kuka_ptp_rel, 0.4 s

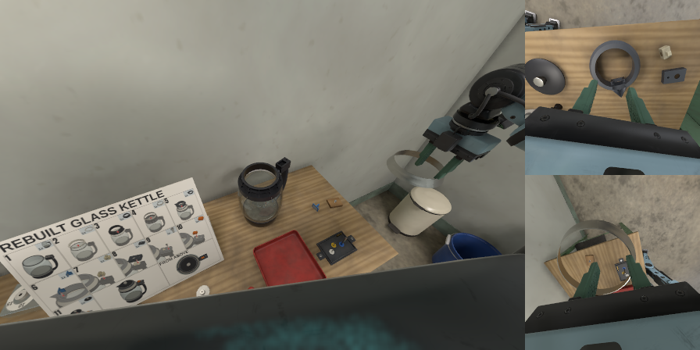R joints 89 79 -69 99 -91 102 -84, 397 -499 301, 0 -1 -100, -97 -24 0, 46. L joints 98 140 -111 103 86 -70 146, -13 679 127, -1 -1 -100, -4 100 -1, 50. Torso joints 510. Base. Camera 102 -10 637, 69 -8 -72, -12 -99 0

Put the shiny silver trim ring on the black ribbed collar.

R: PTP_REL {A1 -0.08, A2 0.00, A3 -0.06, A4 -0.02, A5 -0.01, A6 -0.05, A7 -0.01}
L: PTP_REL {A1 1.32, A2 -1.69, A3 -9.09, A4 -4.68, A5 -0.86, A6 8.46, A7 0.36}
